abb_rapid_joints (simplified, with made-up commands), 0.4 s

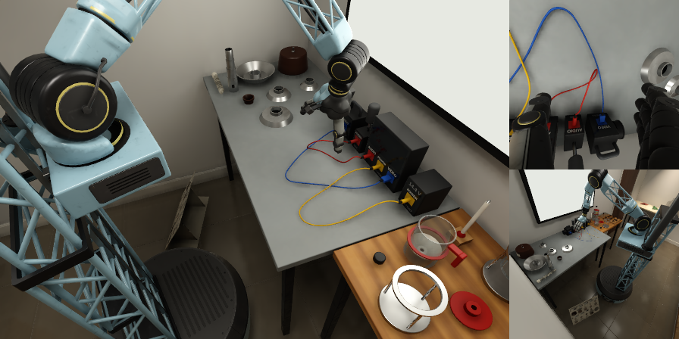R joints -20 56 -41 107 -106 -52 31, 710 -40 937, 9 27 -96, 13 95 28, 152, tips 0 -90 177, 30 91 178, 0 87 179, -30 90 178. Torso joints 645. Base. Camera 119 -599 1562, 33 61 -72, 84 -54 -6
MoveAbsJ [-20.3,55.7,-40.8,107.2,-106.0,-51.5,31.4], v10, fine, tool0;
g_MoveTo 152.3;
Set_thumb [0.0,-90.1,177.1];
Set_index [30.3,91.1,178.0];
Set_middle [0.0,87.0,179.1];
Set_ring [-30.3,90.2,178.0];
Set_torso [645.3];
Set_base [0.0,0.0,0.0];

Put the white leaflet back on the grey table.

MoveAbsJ [-22.0,54.0,-39.5,110.4,-105.4,-50.8,28.2], v100, fine, tool0;
g_MoveTo 142.1;
Set_thumb [0.0,-83.1,175.9];
Set_index [30.3,80.5,178.0];
Set_middle [0.0,79.1,178.1];
Set_ring [-30.3,80.8,178.1];
